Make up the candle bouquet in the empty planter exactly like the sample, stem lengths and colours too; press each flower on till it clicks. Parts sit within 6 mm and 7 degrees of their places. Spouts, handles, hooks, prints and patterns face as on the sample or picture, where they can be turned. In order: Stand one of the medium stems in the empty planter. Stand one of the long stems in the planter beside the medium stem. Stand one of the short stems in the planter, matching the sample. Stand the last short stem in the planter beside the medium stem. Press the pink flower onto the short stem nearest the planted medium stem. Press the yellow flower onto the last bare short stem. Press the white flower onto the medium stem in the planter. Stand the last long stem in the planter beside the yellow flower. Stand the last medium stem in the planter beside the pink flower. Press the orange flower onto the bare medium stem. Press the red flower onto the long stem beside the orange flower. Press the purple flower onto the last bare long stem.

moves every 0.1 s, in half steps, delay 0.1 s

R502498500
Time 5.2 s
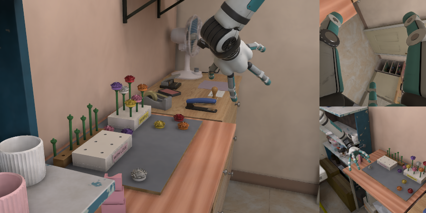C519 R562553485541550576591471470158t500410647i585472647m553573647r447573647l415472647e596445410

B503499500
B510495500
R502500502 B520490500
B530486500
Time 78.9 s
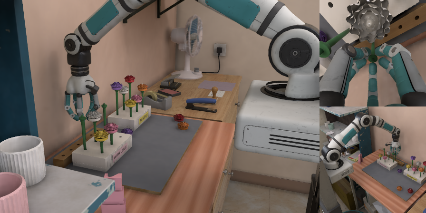C519 R434601507500600501403500523024t500481646i519494646m512517646r489516647l480493646e513486469

R502498500t500504500i496501500m498497500r503496500l504501500
R502498500t500505500i496501500m498497500r503495500l504501500
Rt500499500i499500500m499498500r500499499l504501500
Rt500499500m501500500l504502501
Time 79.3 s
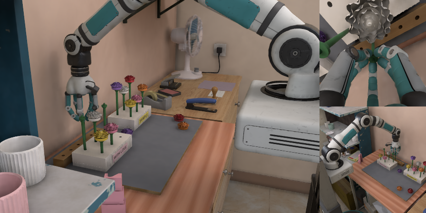C519 R434601507500600500403500523018t500484647i516495647m510514647r490513648l485495646e513486469

Ri500500499r500500499l504502500
R502494500t500508497i492503496m495494496r506492496l506502496
R502476500t500513493i484506491m490487491r511485491l514504490
R502452500t500516491i478507486m486482487r514481486l519506486
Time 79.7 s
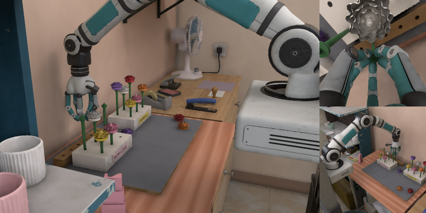C519 R434600507500600500403500523016t500485647i516495646m511514646r491512647l487496647e513486469

R502422500
R502402498500502500500
R502390498m488483488
R502388500500502500500l517505488
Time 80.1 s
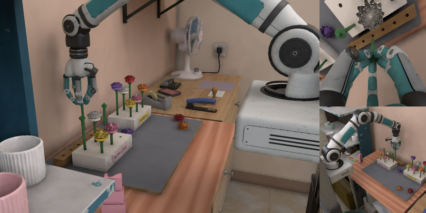C519 R434583507500600501403500524014t500486646i515495646m510513646r491511646l487496646e517479467

R504386501500502500500
R512390501500504500500
R542410495
R574436492498504500500
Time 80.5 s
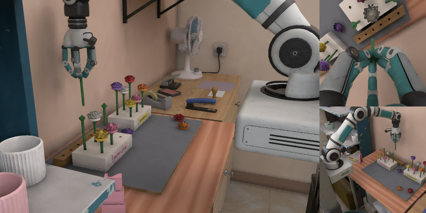C519 R437558507500600501403499526014t500486646i515495646m510513646r491511646l487496645e526468463

R599466488
R607494488500504500500
R605522489
R592542490500502498500r515482486l516505490
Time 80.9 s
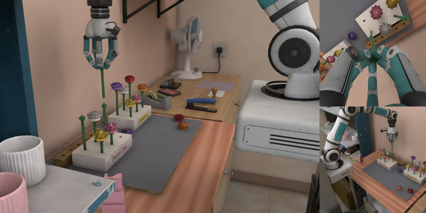C519 R456555505499600501404499528014t500486646i515495646m510513646r491511646l487496645e538457460

R561572493498502498500
R527596498498504498500
R508606502
R502600500500502500500
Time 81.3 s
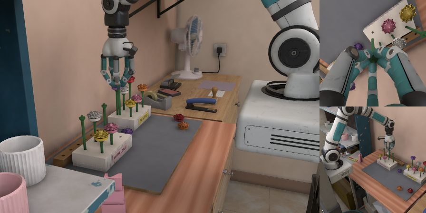C519 R466572504500600500405500530014t500486646i515495646m510513646r491511647l487496646e542455460

R504576499
R504552499502502502500
R502524500
hold
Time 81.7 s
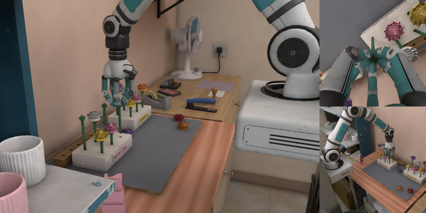C519 R466587504500600500405500531014t500486646i515495646m510513646r491511647l487496646e535460463

R502498500500500500500
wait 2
R502506500
R502516502
R502520502m487484487r515482484l515504490
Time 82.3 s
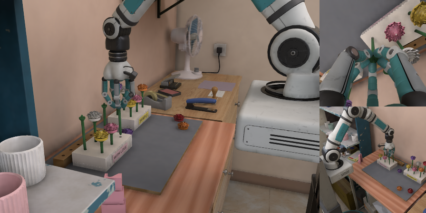C519 R466589504500600500405500531014t500486646i515495646m510513646r491511647l487496646e534462464

R504520501
R504524499
R506526501
R506524501
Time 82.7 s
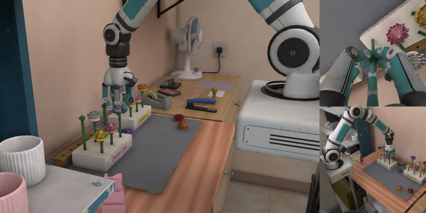C519 R466593504500600500405500531014t500486646i515495646m510513646r491511646l487496646e533463465

R504518501t500512493i484505490m490488491r512486489l511504493
R502510500t500504498i494502497m497496497r504495497l504501498
Rt500499500i501500500m501500500r500501500l500499500
hold
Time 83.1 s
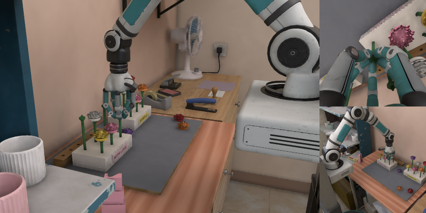C519 R467597504500600500405500532015t500485646i515494646m510513646r491511646l487496646e531465466

Rt500499500m500501500r500500499l500500499
Ri500500499r500500499l499500499
Rt500498499i502499499m501502499r498502499l497499499
Rt500493499i506498499m503505499r496506499l493498500
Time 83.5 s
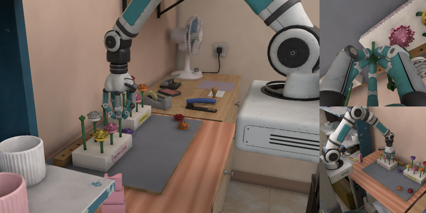C519 R467597504500600500405500531019t500483647i517494646m511515646r490513646l485495646e531465466

Rt500494500i506499500m503505500r496506500l494498501
Ri503499501m502503501r498504501
R502494500i500500501m500500501
R504474501
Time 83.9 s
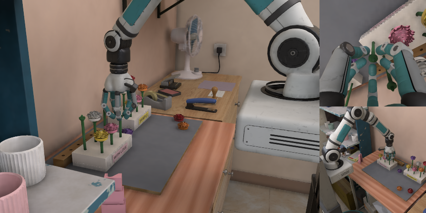C519 R467597504500600500405500531031t500477646i523492646m514519646r486519646l479493646e531465466

R513458507t500497500i502500500m501502500r498502500l496499500
R539458527t500493500i506498500m504505500r496505500l493498500
R563476549t500490500i509497500m506508500r494508500l490497500
R576504563t500489500i511497500m506509500r494509500l489497500
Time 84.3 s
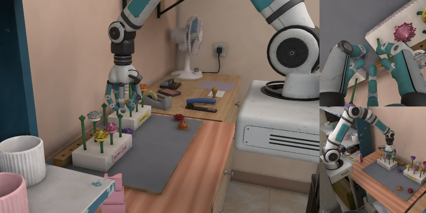C519 R472590508500600501405500531038t500473647i525492646m516522646r484522646l475492646e535461466

R581524566t500491500i510497500m506508500r494508500l490497500
R583532566
R584532564
R582532564
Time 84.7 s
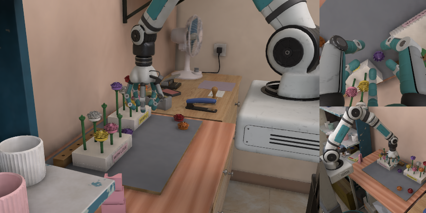C519 R488595522500600500405500531059t500462647i536488646m522530646r478530646l464489646e541461472

R584532564
R583532566
R583532566
R582532564
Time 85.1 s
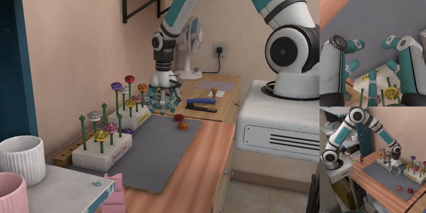C519 R505602537500600500405500531061t500462647i537488646m523531646r477531646l464488646e546463482

R580534562
R575538558
R561542549
R538542529
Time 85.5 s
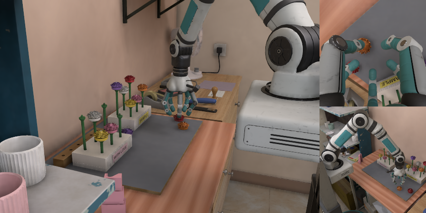C519 R521611550500600500405500531061t500462647i537488646m523531646r477531646l464488646e552469492

R520536513
R506520501500500500500
hold
hold
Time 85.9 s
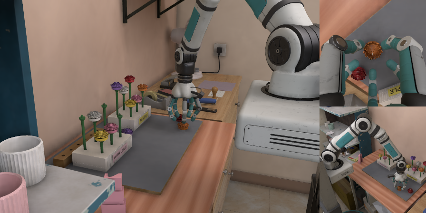C519 R525617553500600499405500531061t500462647i537488646m523531646r477531646l463488646e553474498

R502496498
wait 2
R500510498
R500526498t500501500
R500534498t500504500i496501500m498497500r502497500l503501500
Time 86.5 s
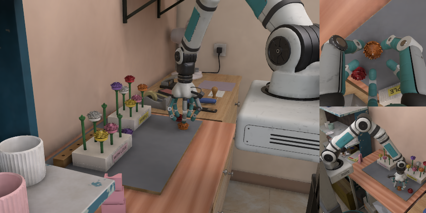C519 R525618553500600500405500531061t500462647i537488646m523531646r477531646l463488646e553474498

R502534498502500498500t500505500m497497500r503496500
R502522498t500505500i496501500m497497500l504501500
R501508496500500500500t500505500i496501500m497496500r503496500l504501500
R500498498t500505500i496501500r503496500
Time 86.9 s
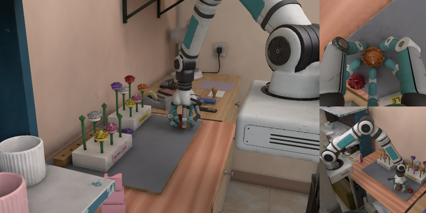C519 R525625553501600500405500531051t500467647i533489646m520528646r480527646l467489646e551479501

Rt500505500i496502500m498496500r503496500l504501500
Rt500500499i496502500m501500500r501499500
Ri495502500l504501501
Rt500503499i498501499m498497499r502497499l501500500
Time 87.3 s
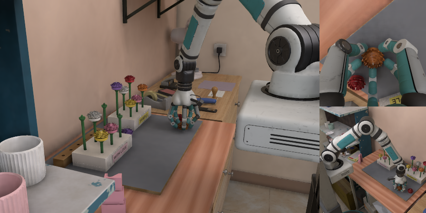C519 R525625553500600500405500531047t500470647i529491647m519526647r482525647l470490646e551479501

Rt500508498i493502497m494492497r506492497l506502497
R498484498t500511497i488504494m491488495r509488494l512504494
R495462493t500511496i486504494m491488494r509487493l513504494
R476446478
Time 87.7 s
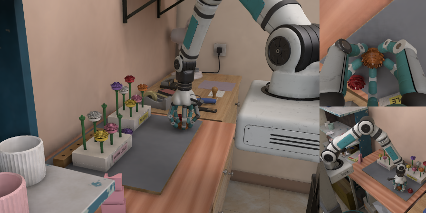C519 R525624553500600500405500531044t500471646i528491646m518525646r482524647l471491646e551478500

R453442456r509488494
R433444442m492489495
R426450436
R425452435
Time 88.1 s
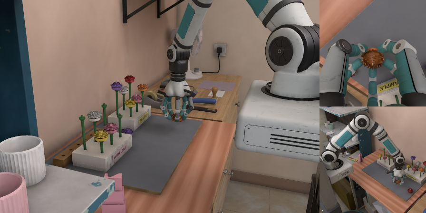C519 R516613546500600500405500531044t500471646i528491646m518525646r482524646l471491646e549470492

R425454435
R423452435
R423454435
R425454435
